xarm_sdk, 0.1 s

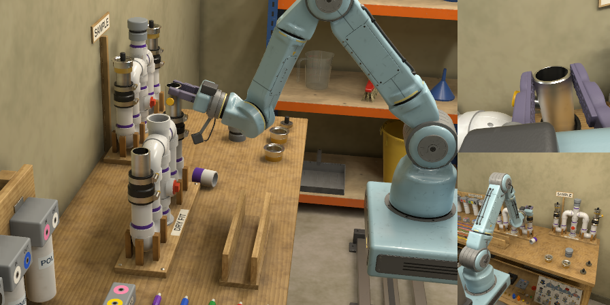R 654 18 282, 97 1 26, 1 -100 0, 37. Base. Camera 317 1651 903, 11 -90 -42, -99 -14 3
arm.set_servo_cartesian([654.2, 17.8, 281.8, 0.5, -75.2, -179.8])
arm.set_gripper_position(434)
base.move(0.0, 0.0, 0.0)

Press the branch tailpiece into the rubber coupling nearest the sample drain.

arm.set_servo_cartesian([654.2, 17.8, 271.8, 0.5, -75.2, -179.8])
arm.set_gripper_position(257)
base.move(0.0, -0.2, 0.0)
